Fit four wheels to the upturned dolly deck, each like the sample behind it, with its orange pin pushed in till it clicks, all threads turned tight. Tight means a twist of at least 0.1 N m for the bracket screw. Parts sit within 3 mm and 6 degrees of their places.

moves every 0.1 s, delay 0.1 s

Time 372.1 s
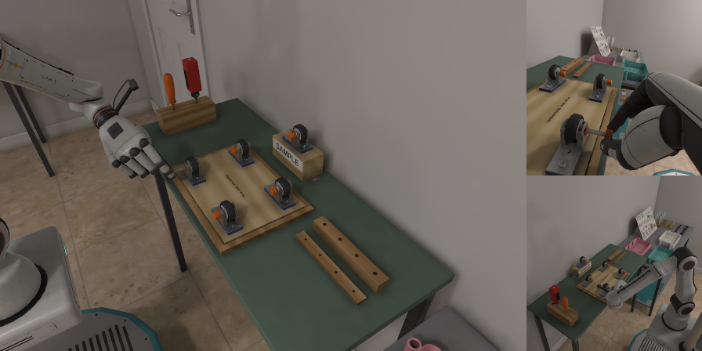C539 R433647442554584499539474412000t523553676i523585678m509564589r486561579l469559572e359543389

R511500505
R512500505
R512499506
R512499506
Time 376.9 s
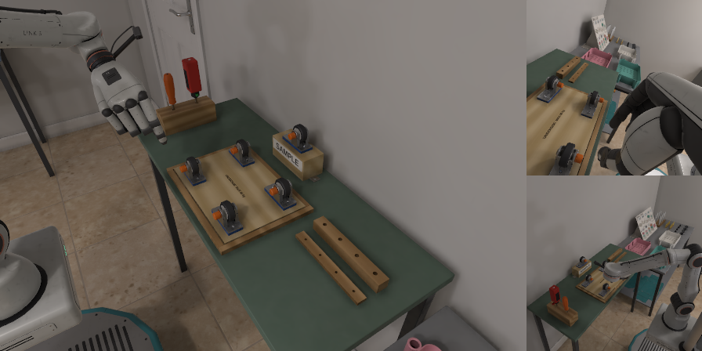C539 R433617442533594499544484412020t521537676i522596679m509562605r486557594l470555585e356540375

hold
hold
hold
hold
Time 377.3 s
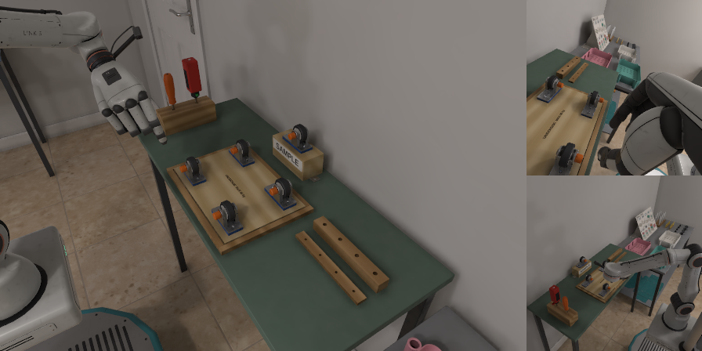C539 R433617442533594499544484412020t521537676i522596679m509562606r486557594l470555585e356540375

done
